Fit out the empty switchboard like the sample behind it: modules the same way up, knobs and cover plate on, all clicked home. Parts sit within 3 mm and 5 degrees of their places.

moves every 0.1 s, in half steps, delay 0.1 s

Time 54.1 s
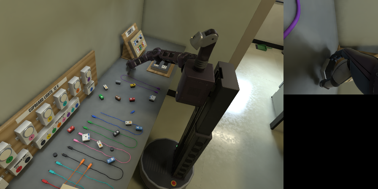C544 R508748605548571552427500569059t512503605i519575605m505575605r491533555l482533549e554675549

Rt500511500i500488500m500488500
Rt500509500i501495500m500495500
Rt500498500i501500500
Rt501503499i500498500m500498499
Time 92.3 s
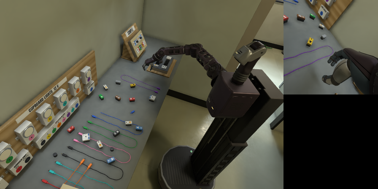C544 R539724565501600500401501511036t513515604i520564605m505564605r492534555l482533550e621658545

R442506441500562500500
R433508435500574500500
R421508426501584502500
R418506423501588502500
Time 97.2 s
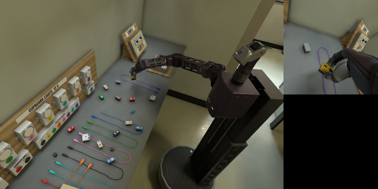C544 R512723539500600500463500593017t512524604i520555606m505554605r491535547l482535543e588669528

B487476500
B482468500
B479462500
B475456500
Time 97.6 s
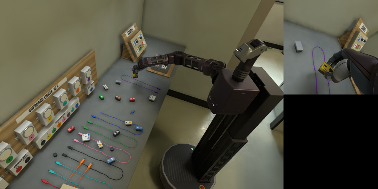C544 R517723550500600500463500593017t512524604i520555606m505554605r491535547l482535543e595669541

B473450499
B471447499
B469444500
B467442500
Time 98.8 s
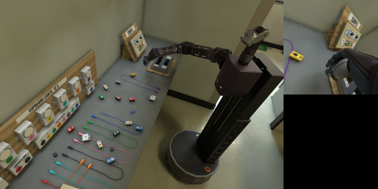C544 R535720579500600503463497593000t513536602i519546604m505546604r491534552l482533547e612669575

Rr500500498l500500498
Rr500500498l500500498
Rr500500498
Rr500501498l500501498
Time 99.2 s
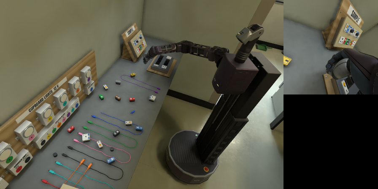C544 R537723589500600500463500593000t513538602i519545604m505545603r492534550l482533545e613669577

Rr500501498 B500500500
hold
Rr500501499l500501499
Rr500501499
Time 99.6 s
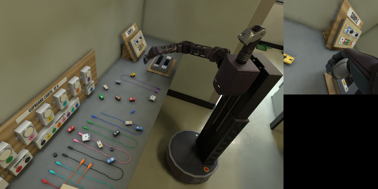C544 R536723589500600500463500593000t513538602i519545604m505545603r492535548l482534543e613669577

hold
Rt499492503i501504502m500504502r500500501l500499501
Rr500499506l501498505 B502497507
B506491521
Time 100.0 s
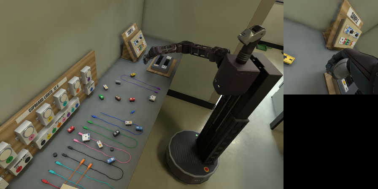C544 R537723588500600500463500593000t513535603i520547605m505546604r492535548l482534544e612669577

Ri500501500r500499504 B510484540
Rr500500502 B514479554
R498502500r500500502l500500501 B516476560
Rl500500501 B515476558
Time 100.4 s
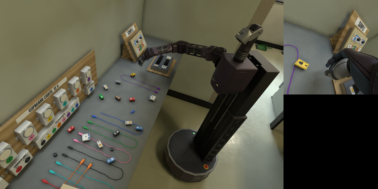C544 R519723576500600500452500588006t512530605i520549605m505549605r492534553l482533548e593669574

Rl500500502 B512480550
Rr500500501 B509486535
B504494516
hold
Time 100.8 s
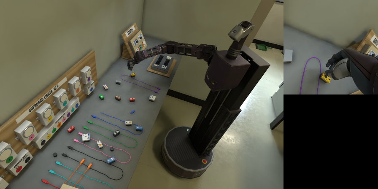C544 R502723562500600500441500581006t512530605i520549605m505549605r492534555l482533550e579669570

hold
hold
hold
hold
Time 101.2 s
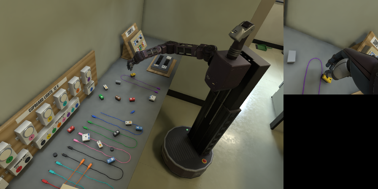C544 R503723562500600500441500581006t512530605i520549605m505549605r492534555l482533550e579669570

hold
hold
R506498501500484500500t500496500i500504500m500505500
R508500508500466500500t500484500i500516500m500517500
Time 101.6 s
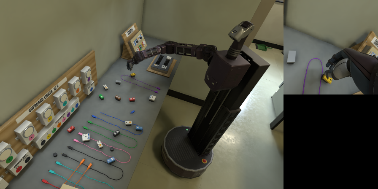C544 R503723562500600500438500578008t512529605i520550605m505550605r492534555l482533550e580669571

R513504515500442500500t500476500i500524500m500524500e539482552
R516504520500424500500
R520504521500412500500
R520504521500408500500
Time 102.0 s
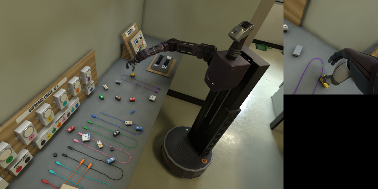C544 R505724565501600501412500547051t512508605i520572606m505572605r492534555l482533550e588666582

R518506519498412500500
R516504518498416501500
R514504520498422501500
R514504520500424502500
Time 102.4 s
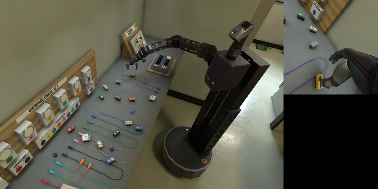C544 R508726570501600500401501488055t512505605i520573605m505573605r492534555l482533550e594663587

R513510515500430502500
R510524509500442502500
R507536506500458500500
R504536501
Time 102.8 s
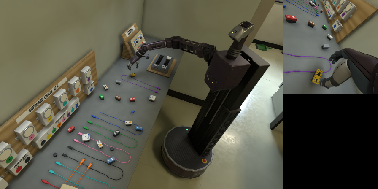C544 R510730573500600500417500444056t512505605i520573605m505573605r492534555l482533550e592668584

R502528499502494500500
hold
R502502499
R502498499500500500500
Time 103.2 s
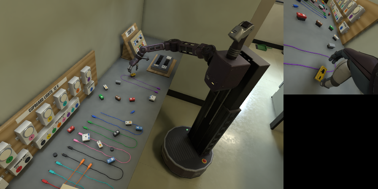C544 R510734573500600500419500442056t512505605i520573605m505573605r492534555l482533550e591670583

hold
R502500499
R502508499
R502518499
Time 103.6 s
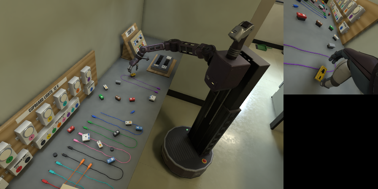C544 R511734573500600500419500441056t512505605i520573605m505573605r492534555l482533550e591671583

R502530500
R501540502
R502538500
R502528499t500502500i500497500m500496500
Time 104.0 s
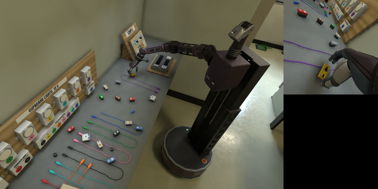C544 R511741574500600500419500441056t512505605i520573605m505573605r492534555l482533550e589675579

R502514499t500511500i500488500m500488500
Ri500488500m500488500
R502500499t500510500i500490500m500493500
R502500499t500500499i500499500m500499500
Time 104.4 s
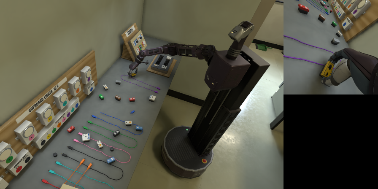C544 R511744574500600500419500441041t512511605i520564606m505565606r492534555l482533550e589676578

Rt501505499i500498499m500498499r500500499l500500499
R502500499t501510499i499496499m500495499r500500497l500500498
Rt501513498i499494499m500494498l501500498
Rt501512499l501500498
Rt501513498i500493499m500493498r500500498l501500498
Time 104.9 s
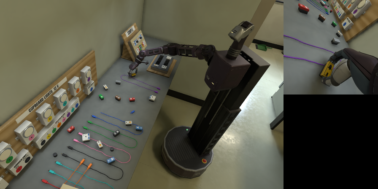C544 R511745574500600500419500441040t513512604i520564605m505564605r492534553l482533548e589677578

Rr500500498
Rr500500498l500500498
R503500497
Rr500500498l500500498
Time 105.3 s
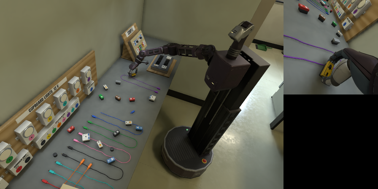C544 R511745574500600500419500442039t513512604i520564605m505564605r492534551l482533546e589677578

R503498497
hold
Rr500501498l500501499
hold
R503494497
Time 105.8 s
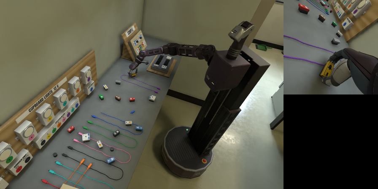C544 R511745574500600500419500442039t513512604i520564605m505564605r492535548l482534544e589677578

R503478497
R500454498e502468519
R500418498r499501499l500501499
R502402499500500498500
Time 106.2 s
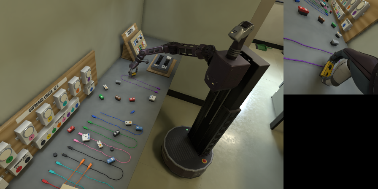C544 R511739574500600500419500441039t513512604i520564605m505564605r492535548l482534544e590670582

R502412499
R500442498
R500470498
hold
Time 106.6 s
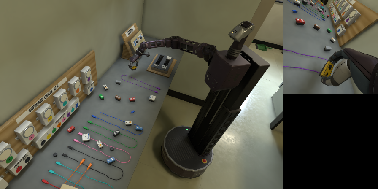C544 R511723574501600500419501441039t513512604i520564605m505564605r491536547l482535543e592664586

hold
hold
B499501497
B496502487
B490505471
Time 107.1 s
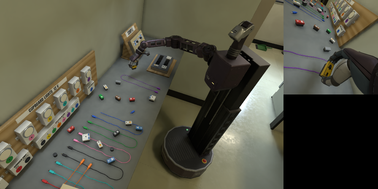C544 R511723575501600500419501442039t513512604i520564605m505564605r491536547l482535543e594664587

B485508454
B480510441
B478512435
B477513431
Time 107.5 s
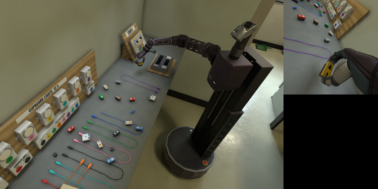C544 R533723595501600500411501454039t513512604i520564605m505564605r491536547l482535543e620664595

B479512435
B481510442
B485508453
B490505469
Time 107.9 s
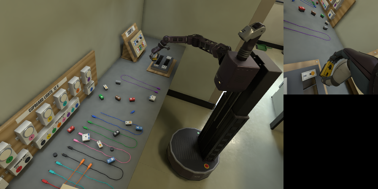C544 R564723615501600500404501471039t513512604i520564605m505564605r491536547l482535543e647664600

B496502486
hold
hold
hold
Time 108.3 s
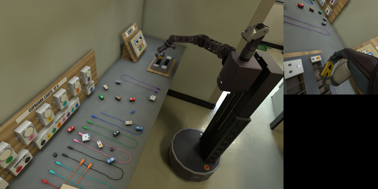C544 R570723619501600500403501475039t513512604i520564605m505564605r491536547l482535543e651664600

hold
hold
R523498508500516500500
R546498521500534500500
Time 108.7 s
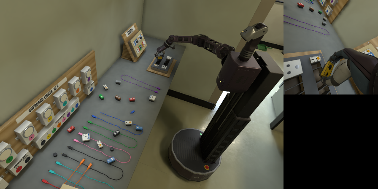C544 R571723620501600500402501479039t513512604i520564605m505564605r491536547l482535543e652664601

R581498540500558500500
R601498549501572502500
R597506544501568502500
R571516529500552502500
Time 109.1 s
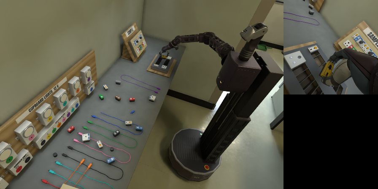C544 R589723629500600501403500522039t513512604i520564605m505564605r491536547l482535543e671654605

R538524515498530500500
R513524505498514500500
R500516498
hold
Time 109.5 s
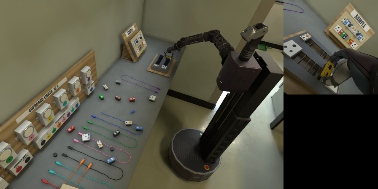C544 R594728631500600500407500536039t513512604i520564605m505564605r491536547l482535543e673653605

hold
R500498498
hold
hold
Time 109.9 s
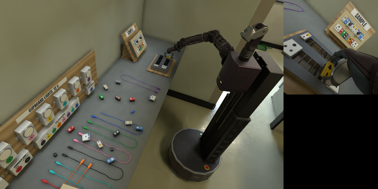C544 R594728631500600500407500536039t513512604i520564605m505564605r491536547l482535543e673654605

R499500498
R499504498502498499500
R496514499
R496522499
R499524498500500498500
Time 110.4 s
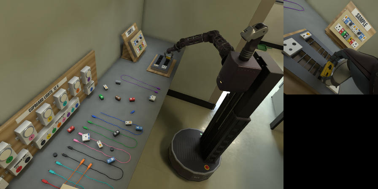C544 R594731632500600501406500535039t513512604i520564605m505564605r491536547l482535543e671655605

R500522498
R501514496
R501508496502500500500
hold
